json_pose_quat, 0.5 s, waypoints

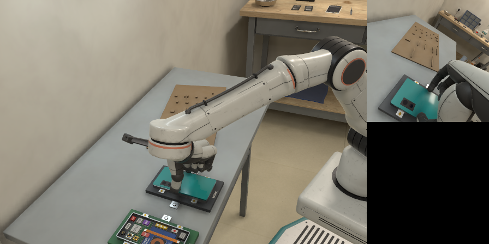R 414 449 37, 9 3 -100, 31 -95 0, 38, tips 22 26 168, 22 107 170, 9 64 89, -14 60 80, -31 59 72. Base. Camera -74 927 706, 58 -58 -57, -74 -67 -5
{"arm": {"position": [0.414, 0.449, 0.037], "rotation": [0.008, -0.986, -0.159, -0.048], "gripper": 0.038, "thumb": [0.022, 0.026, 0.168], "index": [0.022, 0.107, 0.170], "middle": [0.009, 0.064, 0.089], "ring": [-0.014, 0.060, 0.080], "little": [-0.031, 0.059, 0.072]}, "base": [0.000, 0.000, 0.000]}

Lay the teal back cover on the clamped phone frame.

{"arm": {"position": [0.413, 0.449, 0.037], "gripper": 0.040, "thumb": [0.022, 0.025, 0.174], "index": [0.022, 0.110, 0.176], "ring": [-0.014, 0.060, 0.079]}}
